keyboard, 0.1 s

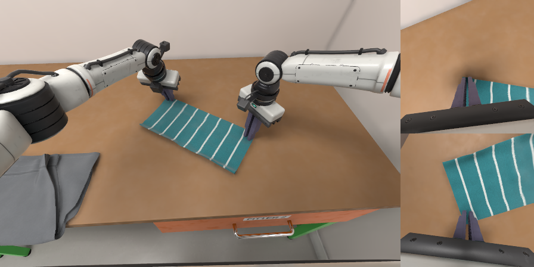R 168 508 382, 0 100 0, -54 0 84, 7. L -122 505 569, 9 92 38, 97 0 -23, 7. Base. Head -1 53. Camera 1323, 0 80 61, 100 0 0

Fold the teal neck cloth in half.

L> a1 z2
